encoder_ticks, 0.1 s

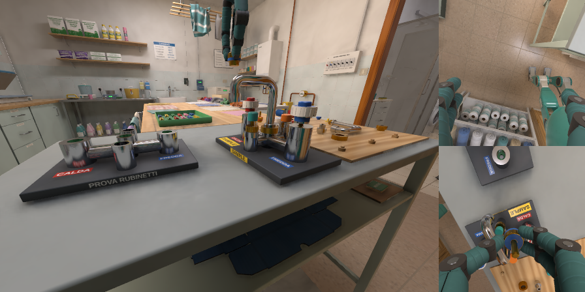R joints 112 88 -67 108 -71 102 -101, 444 -306 1084, 3 -2 -100, 86 -51 4, 17, tips 0 -17 145, 12 16 146, -12 18 146. L joints 100 118 -49 124 -56 106 -51, 301 380 1116, 0 0 -100, 0 -100 0, 126, tips 0 75 145, 12 -74 147, -12 -74 147. Torso joints 433. Base. Head -38 20. Camera 177 -57 1009, 74 -58 -34, -62 -79 0
3325,3053,1289,3276,1245,3211,895,17,0,-17,145,12,16,146,-12,18,146,3186,3386,1492,3455,1415,3251,1470,126,0,75,145,12,-74,147,-12,-74,147,433,0,0,2048,1615,2275

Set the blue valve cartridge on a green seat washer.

3292,2966,1281,3260,1201,3166,741,2,0,3,136,12,-2,140,-12,2,140,3185,3386,1491,3455,1416,3250,1469,126,0,75,145,12,-74,147,-12,-74,147,433,0,0,2048,1616,2275
